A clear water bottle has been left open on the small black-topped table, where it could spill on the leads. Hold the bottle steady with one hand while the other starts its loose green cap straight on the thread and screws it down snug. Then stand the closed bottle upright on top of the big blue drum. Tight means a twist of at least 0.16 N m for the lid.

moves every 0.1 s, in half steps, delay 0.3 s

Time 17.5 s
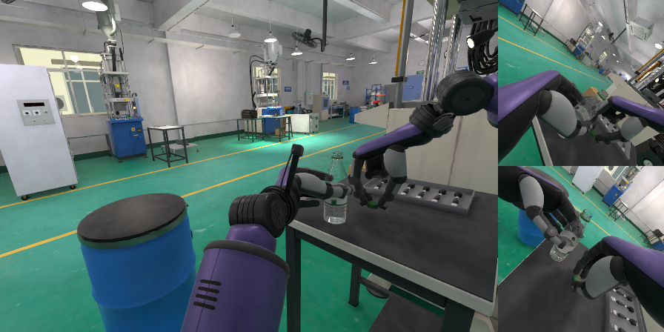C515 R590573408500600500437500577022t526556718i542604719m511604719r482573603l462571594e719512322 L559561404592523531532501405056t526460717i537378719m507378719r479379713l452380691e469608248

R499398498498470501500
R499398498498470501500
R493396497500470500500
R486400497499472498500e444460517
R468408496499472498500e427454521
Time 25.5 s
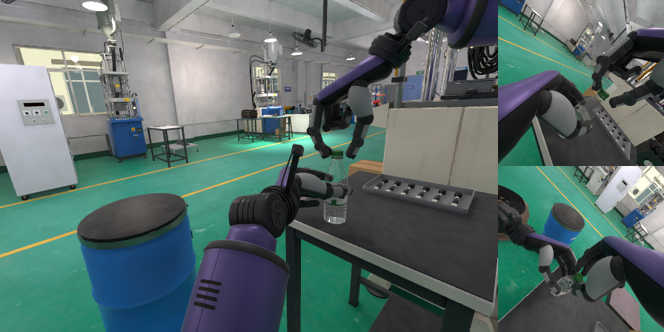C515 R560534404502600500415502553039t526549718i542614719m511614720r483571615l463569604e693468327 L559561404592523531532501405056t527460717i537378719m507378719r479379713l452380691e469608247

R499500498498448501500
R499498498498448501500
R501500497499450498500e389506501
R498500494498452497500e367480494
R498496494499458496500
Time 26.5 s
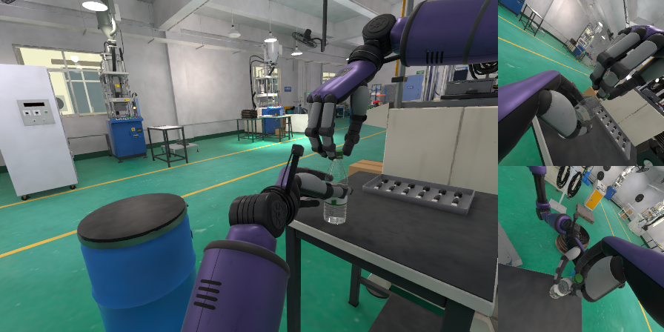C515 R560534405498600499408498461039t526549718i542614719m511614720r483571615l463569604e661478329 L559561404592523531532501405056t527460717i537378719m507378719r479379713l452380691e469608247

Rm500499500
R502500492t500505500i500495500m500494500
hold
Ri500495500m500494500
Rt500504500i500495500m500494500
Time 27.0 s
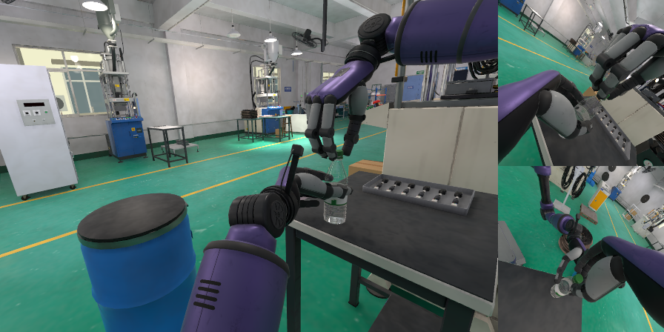C515 R560534404500600500408500460038t526549718i542614719m511614720r483571615l463569604e657477328 L559561404592523531532501405056t527460717i537378719m507378719r479379713l452380691e469608247

Rt500504500i500495500m500494500
Rt500499500i500495500m500499499
Ri500495500m500500499
Ri500495500
Rt500501500i499500500
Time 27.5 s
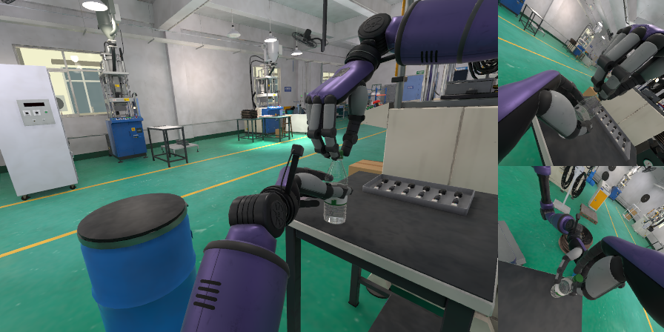C515 R560534404500600500408500460024t527555718i542605719m511605720r483571615l463569604e657477328 L559561404592523531532501405056t527460717i537378719m507378719r479379713l452380691e469608247

Rt501510498i499497499m500496499r500500498l500500498
Rt501516496i498495497m500493497r500500495l501501495
Rt501511497i499495498m500495498r500500495
R502498496500510500500t501512497i499494498m500494497r500500495l502501496
R501498497500524500500t501514496i499493498m499493497r500501495l501501496e521504502
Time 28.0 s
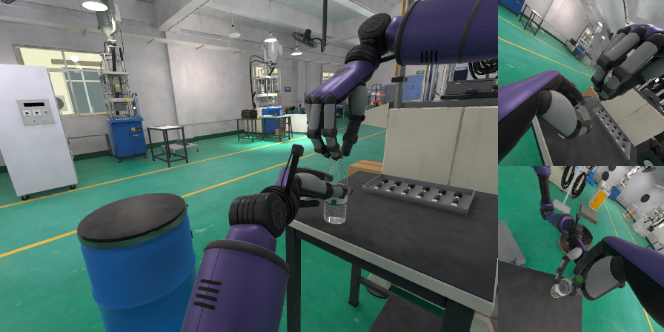C515 R560534404500600500408500460023t527555718i542603720m511605719r483571614l462569603e657477328 L559561404592523531532501405056t527460717i537378719m507378719r479379713l452380691e469608247

R503498498501534502500t501516496i498492498m499492497r500501495l501501496
R503496498502544503500t501519495i498491497m499491497r500501495l500501496e576504508
R502496499501552504500t501521494i498490497m500490496r500501495l500501496 Lt500478496i499513497r500504498e504496512
R502496496502554506500t502522494i498489497r499501495l500501496
R502496496502556506500r499501495l500501496
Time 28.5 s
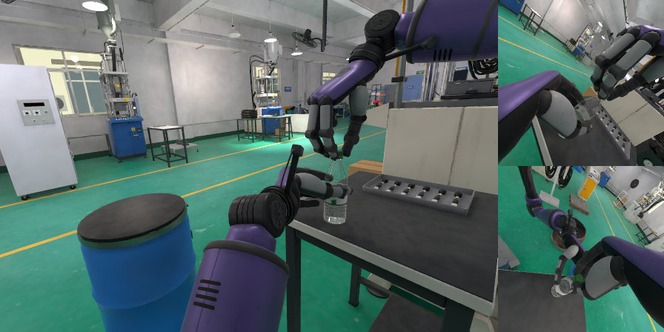C515 R560534404502600500402502479021t527556717i541602719m511605719r483571606l463571595e667476329 L559561405592523531531501405056t527460717i537378719m507378719r479379713l452380691e469608248

R502498496502556506500i498489496r499502497l500501497
R502496499503556505500 Lr500502500
R501496497502552503500t501521493r500503498l500501499
R502496496501550502500e505458489
R501496497503550501500
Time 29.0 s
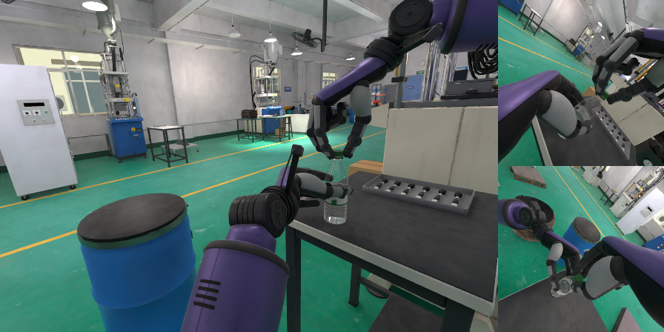C515 R560534405501600499406501533020t527557717i542602719m511605719r482573599l462573590e689468328 L559561405593522531531501405056t527460717i537378719m507378719r478379712l452380691e469608248

R501496497503550501500
R499496496502550499500e465454488
R501496497501552497500
R499496496502556496500e443476495
R501496497502560496500e440508508
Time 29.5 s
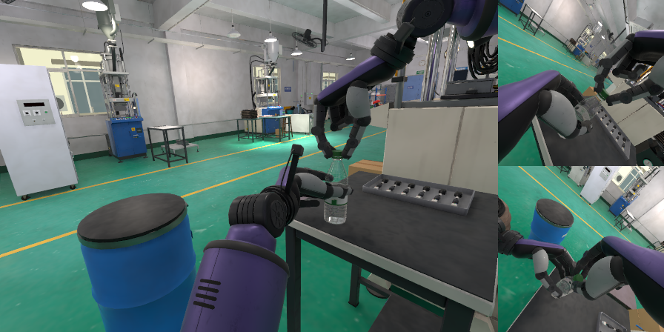C515 R560534404499600499434500575020t527557717i542602719m511605719r483575598l461573589e693451323 L559561404592523531531501405056t527460718i537378719m507378719r478379712l452380691e469608248

R501496497501566494500
R499496498498572494500e401518508
R495494496498576494500e394556519
R498496497500578493500e388596528
R501498497500578493500e378606524
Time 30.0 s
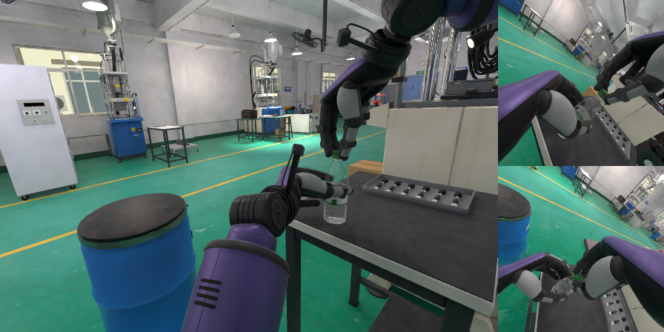C515 R560534405497600500488500599020t526557717i542602719m511605719r483575598l461573589e681441320 L559561404592523531531501405056t527460718i537378719m507378719r478379712l452380691e469608248

R499498496497576492500t506520495i498491497m499487495
R498498494497560492500
R498496494498538494500t510520494m499486494
R501496494499520496500
hold
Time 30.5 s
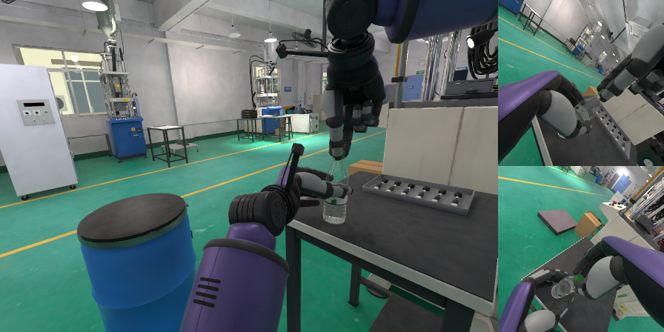C515 R560534405497600501558501582019t520557717i541599718m511607719r483575598l461573589e656457324 L559561404592523530531501405056t526460718i537378719m507378719r478379712l452380691e468607248

Rt511521494
hold
Rt510517496i498494498m499488495
Rt503506498i499498499m500496498
Rt500499500i500501500m500501500
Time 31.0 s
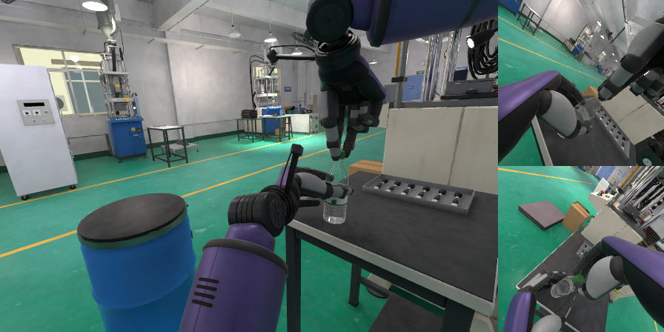C515 R560534405500600500567500574019t521558716i542599718m511607719r483575598l461573589e646458322 L559561404593523530530501405056t525460717i537379719m507378719r478379712l452380691e468607248

Rt500498500i500502500m500502500 L497500499
Rt500497500i500503500m500503500
Rt500496500i500504500m500503500
Rt503492501i500511500m500507500r500496505l500499503
Rt504494501i500514500r500496511l501496509
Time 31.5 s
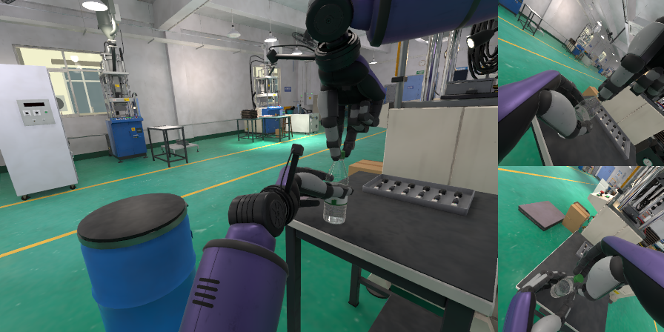C515 R560534405500600500567500574024t520555717i542602719m511609720r483575598l461573589e645458322 L559561404593523530531501405056t526461718i537379719m507378719r478379712l452380691e468607248

Rt505497501r500498508l501497506
Ri500504501r500499504l502497509
R499496496t502498500i500502501m500503500r500500504l501499507
R501478497t501491500i500508501m500509500l501499507
R501456497i500508500r500500504
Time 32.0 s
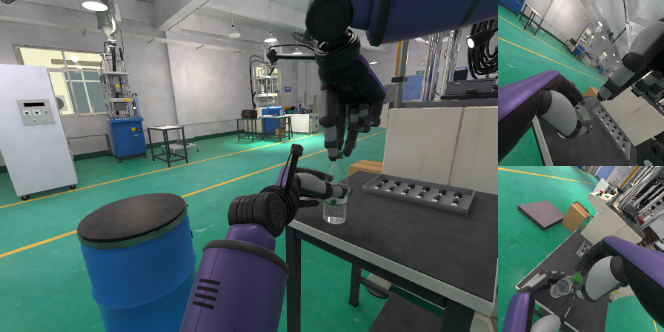C515 R560534405500600500568500574042t525548718i542617719m511616720r483571607l462570596e645458322 L558561404592523531532501405056t526460718i537379719m507378719r478379712l452380691e469607247

R504428492r500500504
R506412484r500500504e489472488
R519418465r500500503e512464492 L501488497
R531434442 L499474498
R542456427 L493454500
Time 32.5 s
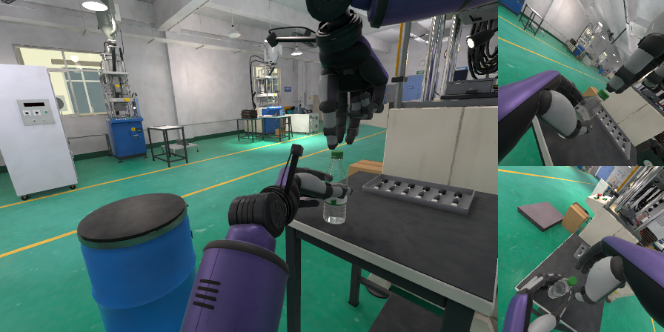C515 R560523404500600500568500574059t526539718i542625720m512625720r483571613l462568604e645454321 L558561404592523531532501405056t526460718i537379719m507378719r478379712l452380691e469608247

R548474418e557464497 L482442502
R547484417e555460491 L455444512
R547482417e549472493 L429452517
R541484426e536472489 L408472525
R534488440e520470486 L400488528
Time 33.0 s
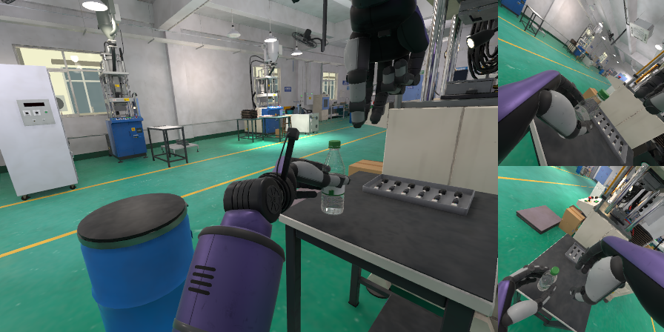C515 R570510387498600504567498574060t526539718i542625720m511625720r483571615l463568604e660441319 L556552405592522531532500405056t526460718i536379719m507378719r478379712l452380691e468607251

R522492458e508480490 L394496527502494499500
R514494471e497490495 L396498525502488499500
R510496486e491502501 L399498523500486500500t502478496m501507498
L401498525499486503500
L399498526501486502500
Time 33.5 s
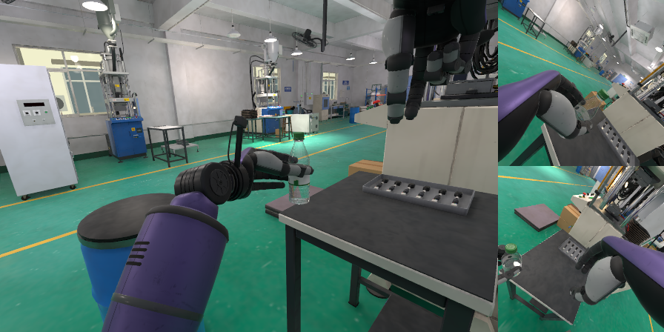C515 R579507371498600503567499574060t526539718i542625720m511625720r483571615l463568604e674428314 L530547412592522532533501406056t526460718i536379719m507378719r478379712l452380691e451599255

L401498525500488500500
L402498524500488500500
L401496525500486500500
L401496525500486500500
L401498525498486501500
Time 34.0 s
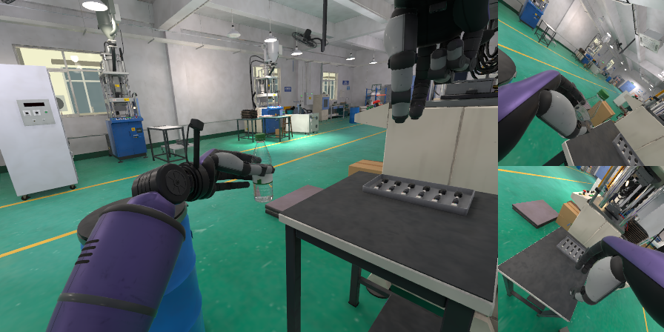C515 R580507370500600500568500574060t526539718i542625720m511625720r483571615l463568604e673426313 L502547420588522541542501409056t526460718i536379719m508378719r478379712l452380691e441594252

R499498496 L399498523498486501500
L401496522500486500500
L401496525501486502500
L401496525501486502500
L401498525500486500500
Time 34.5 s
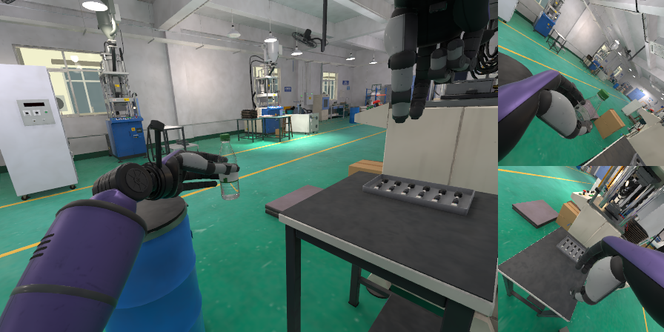C515 R580507370500600500568500574060t526539718i542625720m511625720r483571615l463568604e673426313 L475547428584522550551500414056t526460718i536379719m508378719r478379712l452380691e433589252

L402498524498486501500
L402498524498484501500
L399496523500484500500
L402498524500484500500
L401498525498484501500
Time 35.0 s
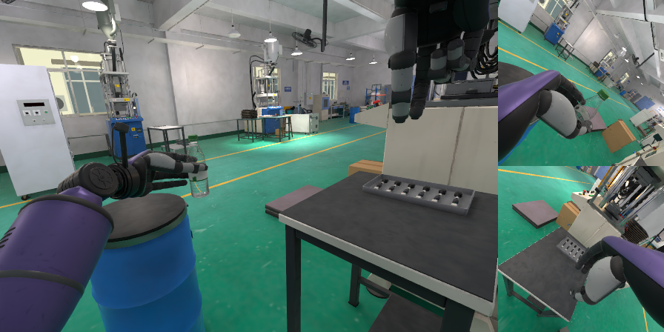C515 R580507370500600500568500574060t526539718i542625720m511625720r483571615l463568604e673426313 L447547436579522558559501419056t526460718i536379719m508378719r478379712l452380691e426584254

R501498497 L402498524499484503500
L401496522499484503500t503477495
L402498524498484501500
L401498525500484500500
L401498525500484500500
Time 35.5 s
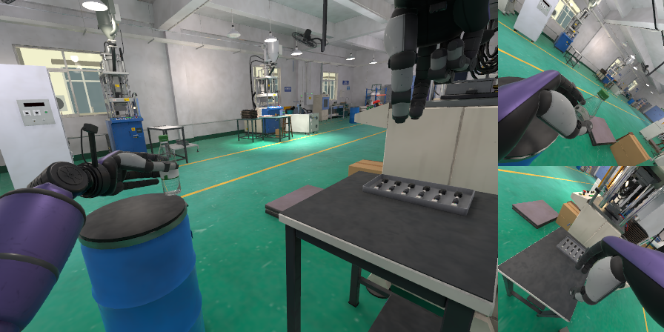C515 R580507370500600500568500574060t526539718i542625720m511625720r483571615l463568604e673426313 L419547444572522565567501426056t526460718i536379719m508378719r478379712l452380691e421578259

L401500525498486501500
L403508525498488501500
L408520525
L428542518
L454558510
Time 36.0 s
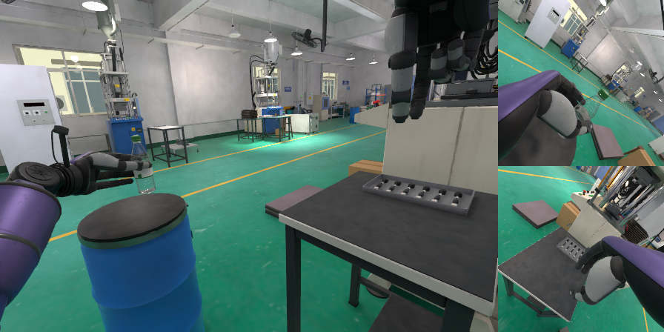C515 R580506370500600500568500574060t526539718i542625720m511625720r483571615l463568604e673426313 L392547452568521571572501431056t527460718i536378719m508378719r478379712l452380691e418569268

L479562505
L495552503
L503536501
L506522498
hold
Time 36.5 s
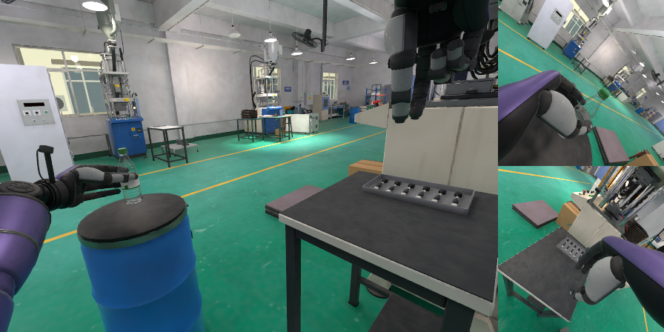C515 R580507370500600500568500574060t526539718i542625720m511625720r483571615l463568604e673426313 L377560456566521572573501432056t527460718i536378719m508378719r478379712l452380691e419563278

L502500496
hold
hold
L501502497
L501508497
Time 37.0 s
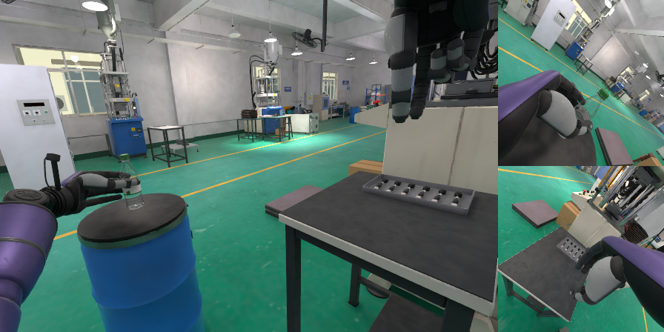C515 R580506370500600500568500574060t526539718i542625720m511625720r483571615l463568604e673426313 L377564456565522573575501434056t527460718i536378719m508378719r478379712l452380691e421565277

L501512497
L501512497
L501510497t501478495
L499508496
L499506496
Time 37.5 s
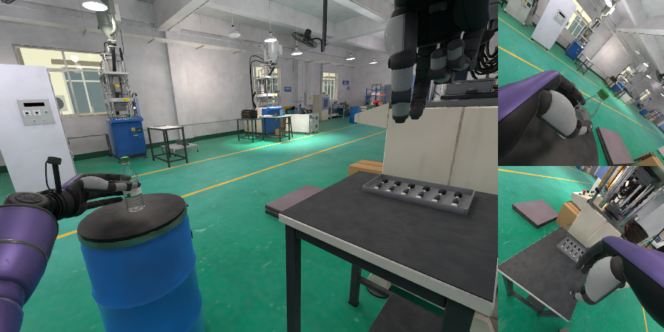C515 R580507370500600500568500574060t526539718i542625720m511625720r483571615l463568604e673426313 L377567456565522573575501433056t527460718i536378719m508378719r478379712l452380691e421566278

L502508496
hold
hold
hold
L499502496
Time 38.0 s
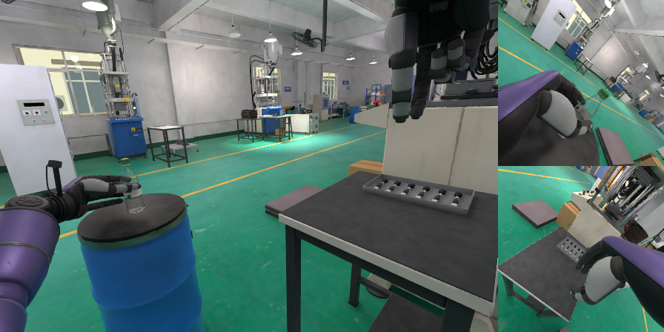C515 R580506370500600500568500574060t526539718i542625720m511625720r483571615l463568604e673426313 L377569456565522573575501434056t528460718i537378719m508378719r478379712l452380691e422566278

L499498496t499483497i500510498m500505498r500501500
Lt500494499i500503499m500502499
Lt500501500i500499500m500499500r500499500l500499500
Lt500502500i500498500m500498500r500498500l500497500
Lt500503500i500497500m500497500r500496500l500496500
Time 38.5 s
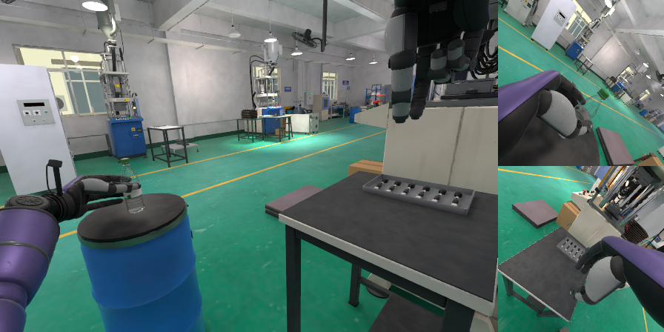C515 R580507370500600500568500574060t526539718i542625720m511625720r483571615l463568604e673426313 L377569456565522573575501434056t527460718i537378719m508378719r478379712l452380691e422566278

Lt500504500i500496500m500496500r500495500l500495500
Lt499511500i500489500m500488500r500487500l500483500
Lt499512500i500487500m500487500r500485500l500481500
Lt499508500m499490500l500487500
Ll500495500
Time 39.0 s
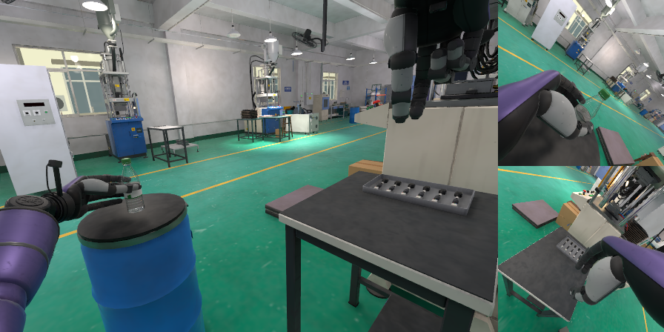C515 R580507370500600500568500574060t526539718i542625720m511625720r483571615l463568604e673426313 L377569456565522573575501434066t527465718i537373719m508373719r478374712l452374691e422566278

hold
hold
L499496496t500503500i500497500m500497500r500497500l500497500
L495496489t500511500i500488500m500489500r500488500l500489500
L486494480t500516500i500484500m500484500r500484500l501490500
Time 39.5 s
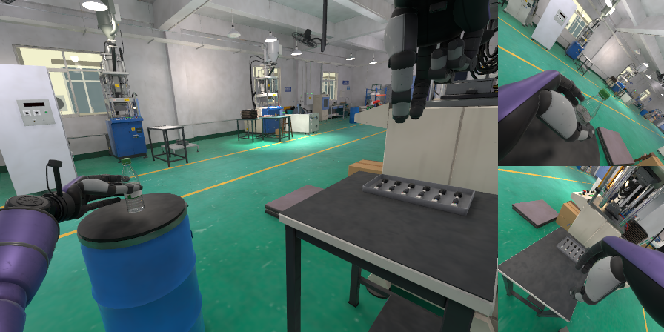C515 R580506370500600500568500574060t526539718i542625720m511625720r483571615l463568604e673426313 L377569456565522573575501434088t526475718i537361719m507361719r478360712l452357691e422566278

L476492468t500512500m500488500
L467488459
L460484452l500498500
L454480447
L455470446l499496499
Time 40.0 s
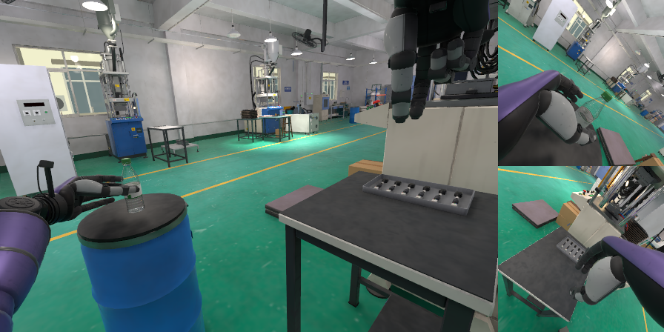C515 R580507370500600500568500574060t526539718i542625720m511625720r483571615l463568604e673426313 L373568452564522574575501434119t526490718i537346719m507345719r478344712l453346691e421567275

L458460449
L464450455
L468442461
L474448469
L481456476
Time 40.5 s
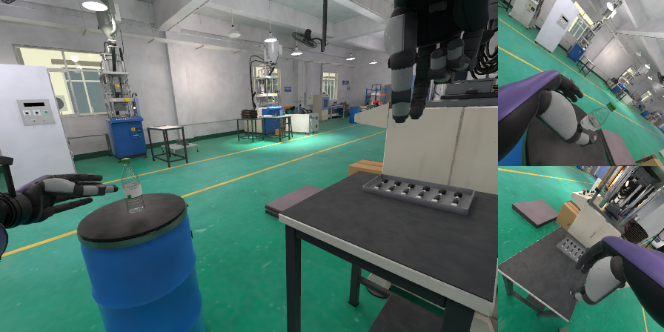C515 R580506370500600500568500574060t526539718i542625720m511625720r483571615l463568604e673426313 L362561439564522574576501435120t526491718i537345719m507345719r478344712l452341690e414566266

L488468482
L491480487
L497490492
hold
hold
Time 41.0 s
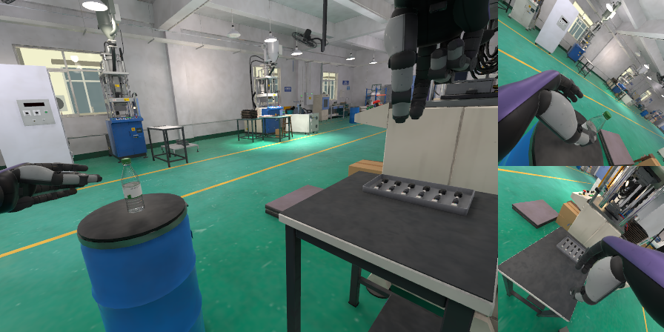C515 R580507370500600500568500574060t526539718i542625720m511625720r483571615l463568604e673426313 L356549432564523573575501434120t526491718i537345719m507345719r478344712l452341690e408562262

hold
hold
hold
hold
hold
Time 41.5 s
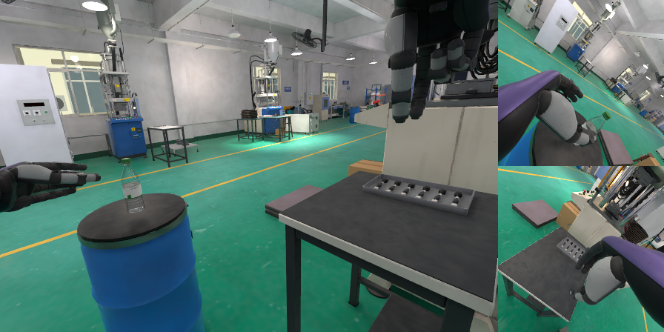C515 R580507370500600500568500574060t526539718i542625720m511625720r483571615l463568604e673426313 L356549432565522573575501434120t526491718i537345719m507345719r478344712l452341690e408561262

hold
hold
hold
hold
hold
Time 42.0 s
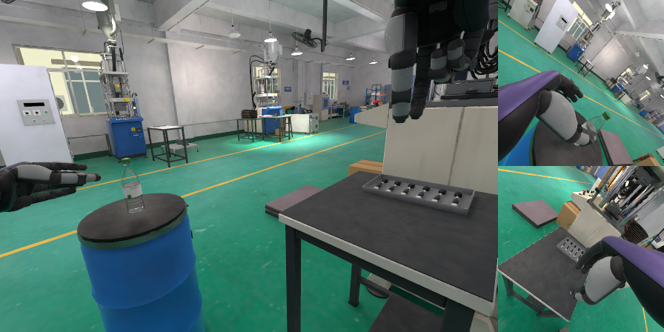C515 R580506370500600500568500574060t526539718i542625720m511625720r483571615l463568604e673426313 L356549432565522573575501434120t526491718i537345719m507345719r478344712l452341690e408561262

hold
hold
hold
hold
hold
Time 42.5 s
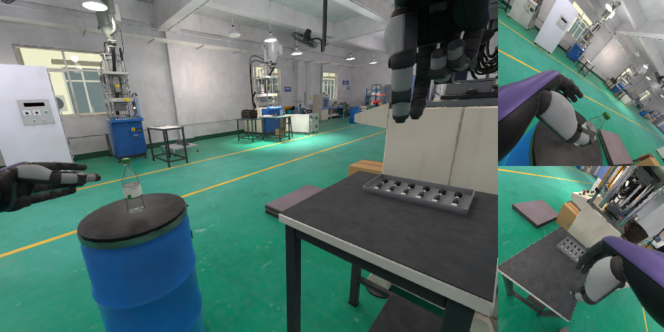C515 R580507370500600500568500574060t526539718i542625720m511625720r483571615l463568604e673426313 L356549432565522573575501434120t526491718i537345719m507345719r478344712l452341690e408561262

done
